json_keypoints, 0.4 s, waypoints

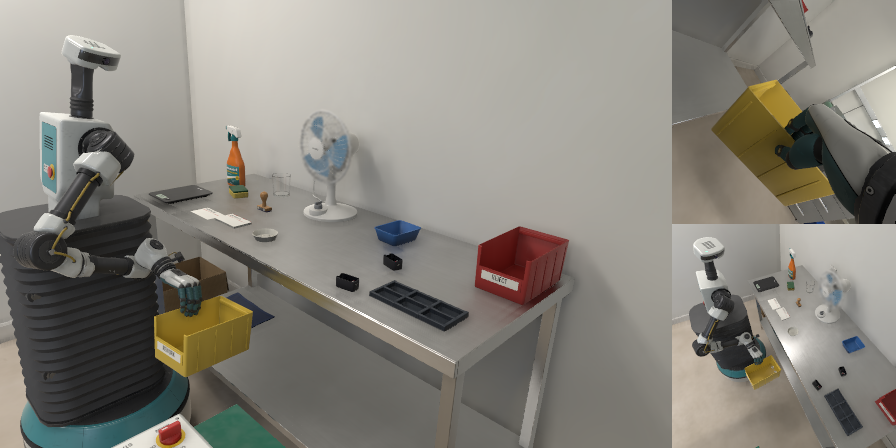R 136 -427 663, -11 -40 -91, 43 -84 32, 0, tips 15 41 124, 21 55 125, 3 50 125, -12 49 122, -28 50 109. Camera -483 -1653 1414, 66 67 -33, 72 -70 3
{"arm": {"points": [148.9, -378.9, 772.5, 131.8, -418.7, 660.2, 140.3, -435.6, 666.7], "thumb": [15.4, 41.3, 123.6], "index": [20.6, 54.5, 125.0], "middle": [2.8, 50.4, 125.3], "ring": [-11.9, 49.0, 121.5], "little": [-27.8, 49.6, 108.9]}}

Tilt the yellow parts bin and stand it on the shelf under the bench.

{"arm": {"points": [148.3, -377.9, 732.6, 131.0, -418.5, 620.6, 139.6, -435.6, 627.3], "thumb": [12.8, 77.3, 102.6], "index": [18.8, 29.1, 112.0], "middle": [5.5, 36.4, 117.0], "ring": [-11.4, 45.8, 120.1], "little": [-26.6, 48.1, 108.3]}}
